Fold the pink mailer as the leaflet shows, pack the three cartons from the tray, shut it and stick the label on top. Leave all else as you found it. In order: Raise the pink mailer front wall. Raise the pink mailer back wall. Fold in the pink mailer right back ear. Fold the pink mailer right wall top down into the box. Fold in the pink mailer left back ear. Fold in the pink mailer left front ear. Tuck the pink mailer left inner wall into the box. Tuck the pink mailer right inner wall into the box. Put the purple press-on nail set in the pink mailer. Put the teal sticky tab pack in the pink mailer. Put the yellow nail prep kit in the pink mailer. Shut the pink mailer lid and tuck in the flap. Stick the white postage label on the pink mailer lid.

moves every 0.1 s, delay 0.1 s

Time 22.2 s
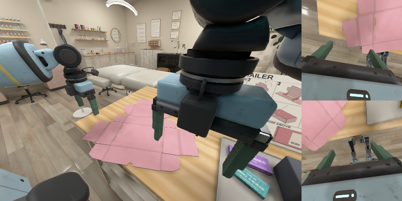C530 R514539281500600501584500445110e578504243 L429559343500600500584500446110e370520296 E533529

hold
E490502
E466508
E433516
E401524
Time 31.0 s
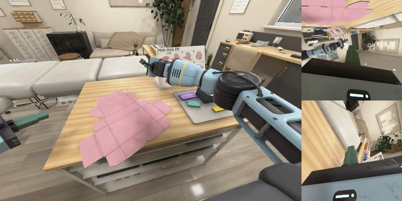C541 R490559425457520588509404527000e561541316 L405565314549528582428459557000e356549193 E486541

R506488505533485463500 L510531517509522546500
R501490501533484462500 L509530519508523546500
R498493497533483462500 L507529520506523547500
R496497492532483462500 L506527520504524546500e510510546
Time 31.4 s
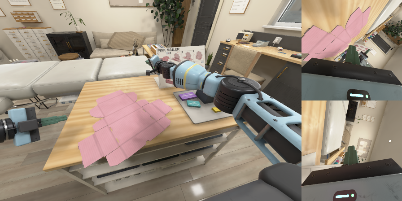C541 R492555426444507582454415475000e563545316 L410578322547552571494421561000e359564208 E486541

R495501489532483462500 L507525519501526546500e511504548
R493504486531482462500 L507523516497527544500e514499549
R492510483531481462500 L508522512493528543500
R491514481531479462500 L510521503488529541500
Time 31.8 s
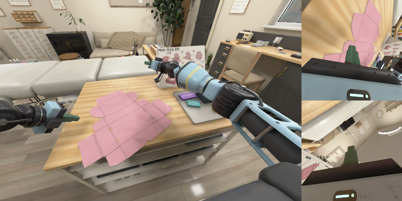C541 R489556421428510568432473432000e565552316 L413589330527578556566442548000e364567229 E486541

R492521479530478463500 L512521494484529538500
R493522477529477463500 L511516488483525530500
R496526476528475463500 L508512486484518521500
R498528475527474464500 L504506490490509511500
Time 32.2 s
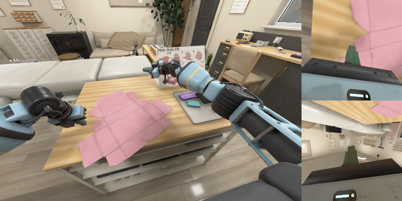C541 R486566412418528550463540416000e565553315 L417597327500595531597493522000e372563248 E486541

R500532475526472464500
R504533476525471464500
R507534475524469464500
R511533477522469465500
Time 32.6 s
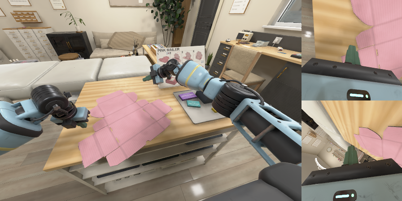C541 R487580401424557532528573438000e565550316 L418598325495597526599501517000e375562252 E486541

R513532479521468464500
R513529481520467464500
R514526483520466464500
R513520487520467464500
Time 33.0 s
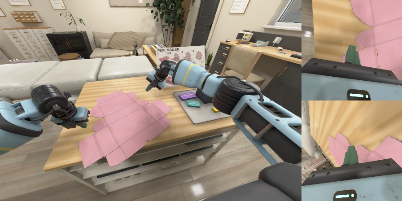C541 R493593393451584523584553488000e563547316 L418598325495597526599500517000e375562251 E486541

R510514492520469466500
R505506496517475472500
R502501499513484480500e493486499
R500499500508492490500
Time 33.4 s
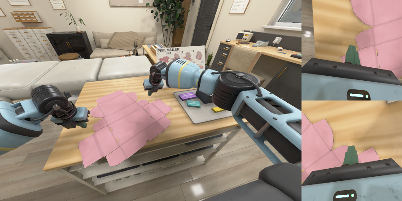C541 R497598390481593533594507534000e560541316 L418598325495597526598500517000e375562251 E486541

hold
hold
R500500500
hold
hold
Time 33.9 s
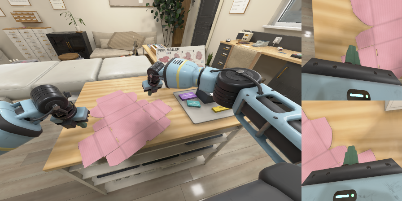C541 R497598390485592537593500538000e559539316 L418598325495597526599500517000e375562251 E486541

hold
R499500499
hold
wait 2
R502506502 L501506499
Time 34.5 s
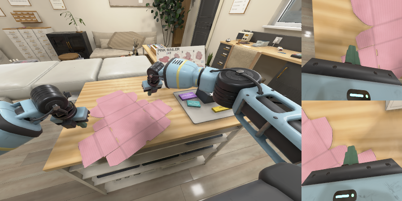C541 R497598390485592536593500538000e559539316 L418598325495597526598500517000e375562251 E486541

R504514503 L502512499
R506523503 L502519498
R507526504 L502522498
R506523504 L502520498
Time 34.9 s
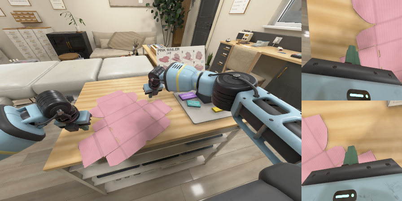C541 R499605391485592536593500538000e559542316 L418604325495597526598500517000e375564251 E486541

R504516503 L501515499
R500500500500500500510 L500500500
R500503500500500500505
hold
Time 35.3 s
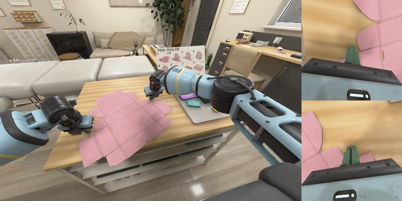C541 R499608392485592536592500538010e559545316 L419607325495596526598500517000e375566250 E486541

hold
hold
L500501500
R501502499 L500504498
R502504498499500500500 L500507497
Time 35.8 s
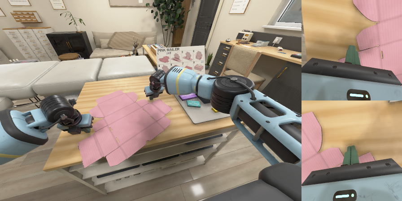C541 R500608392485592537593500538000e559545316 L419607324495597526598500517000e375566250 E486541

L500506498
R502504498499500499500
hold
hold
